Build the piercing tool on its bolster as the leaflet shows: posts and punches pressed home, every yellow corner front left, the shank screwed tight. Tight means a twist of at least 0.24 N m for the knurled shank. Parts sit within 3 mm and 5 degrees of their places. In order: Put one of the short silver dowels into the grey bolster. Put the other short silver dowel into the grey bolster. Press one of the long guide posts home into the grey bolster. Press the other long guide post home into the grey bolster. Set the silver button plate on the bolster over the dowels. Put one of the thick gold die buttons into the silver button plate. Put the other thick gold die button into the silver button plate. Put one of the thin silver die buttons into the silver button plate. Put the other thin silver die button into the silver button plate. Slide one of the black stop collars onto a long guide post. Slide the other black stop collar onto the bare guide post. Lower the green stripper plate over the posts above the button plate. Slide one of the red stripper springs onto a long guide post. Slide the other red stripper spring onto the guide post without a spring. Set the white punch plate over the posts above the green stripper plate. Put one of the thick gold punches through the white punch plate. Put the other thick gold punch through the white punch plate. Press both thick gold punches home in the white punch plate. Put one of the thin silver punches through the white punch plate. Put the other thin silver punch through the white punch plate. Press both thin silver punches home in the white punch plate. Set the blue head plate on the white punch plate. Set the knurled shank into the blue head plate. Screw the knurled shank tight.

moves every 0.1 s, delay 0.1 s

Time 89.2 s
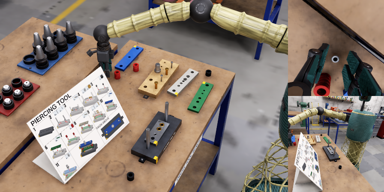C543 R449842661501600500513500599039e564751659

hold
hold
hold
hold
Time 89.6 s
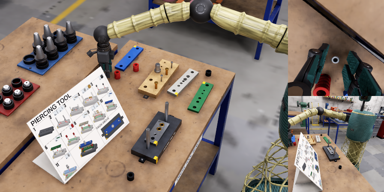C543 R449842661500600500513500599039e564751659

hold
R500499499
hold
hold
hold
R500499500500500500461
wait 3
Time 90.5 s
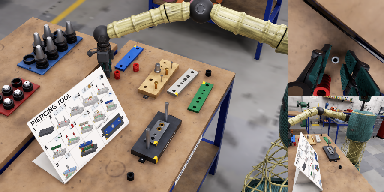C543 R449842661500600500514500599011e564751659

hold
hold
R500496499
R500490499
R503481494500499500500
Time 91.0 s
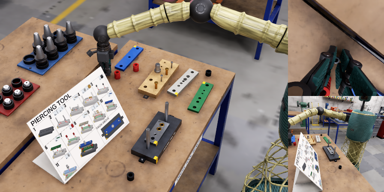C543 R448840661500600500513500599011e564750659

R508472486500496500500e509475506
R514466474500492500500e512465507
R519465461500489500500e514459504
R524468451500486500500e514459501
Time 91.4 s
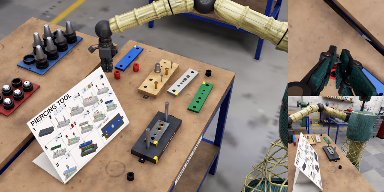C543 R454827650499600500503500600011e569735661

R527472446500484499500e513463498
R527475445500484499500e512467496
R527478444499484499500e510471494
R528482443499483499500e509475492
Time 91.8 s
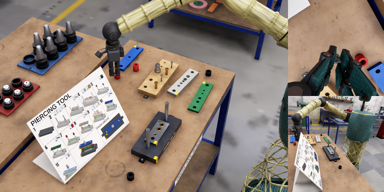C543 R466816627499600501479499598011e574720660

R528484443500483499500e507478490
R529486442500483499500
R528488442499483499500
R528490442499483499500e503486485
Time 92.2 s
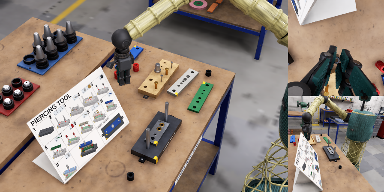C543 R477811605499600501458499591011e577712656

R529492442500482499500e501489484
R529495442499482499500e500490482
R529498441499483499500e498492480
R529502441499483500500e495495478
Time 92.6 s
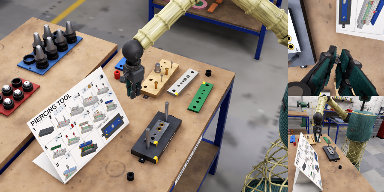C543 R491808577500600500433500574011e577705646

R529505442500483500500e494497476
R528511444500484500500e492501475
R526518447499485500500
R521525457499487499500
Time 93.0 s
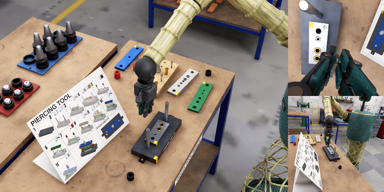C543 R503812553499600501417499556011e574705635

R516530469499490499500
R510531481499494500500
R505528490e491514492
R502521496500499500500e493512497
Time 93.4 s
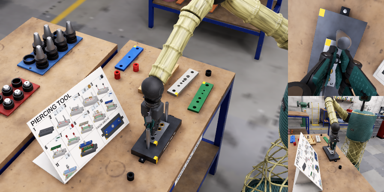C543 R508824544500600500412500547011e571709629

R501514499
R501507500
R501503500
hold
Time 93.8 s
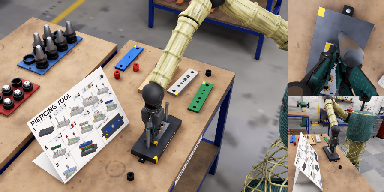C543 R508829543500600500412500547011e569712627

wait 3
R500500499
R499501499
R500503500
R500504500
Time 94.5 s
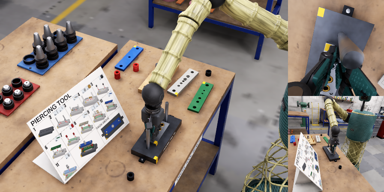C543 R508830543500600500412500547011e568713627

R500504500
R500504500
R500500500
hold
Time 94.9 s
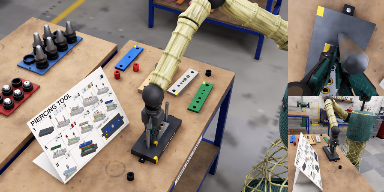C543 R508832543500600500412500547011e568713627

hold
hold
hold
hold
R500498500
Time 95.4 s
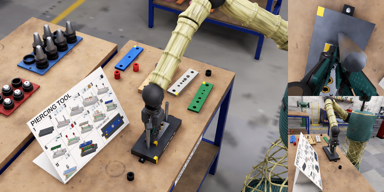C543 R508831543500600500412500547011e568713627

R500496499
hold
hold
hold
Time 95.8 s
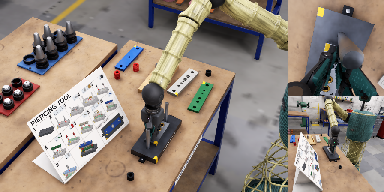C543 R508830543500600500412500547011e568712627

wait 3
R501500501
hold
R500500500
hold
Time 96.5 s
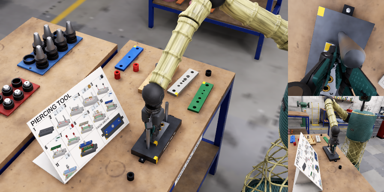C543 R508830543500600500412500547011e569712627

hold
hold
R500500500
R500501500
R500502500
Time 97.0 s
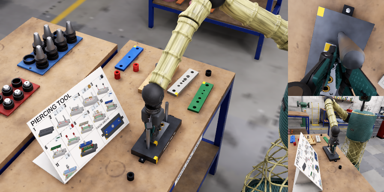C543 R508830543500600500412500547011e568712627

R500503499
R500504499
R500505500
R500505500
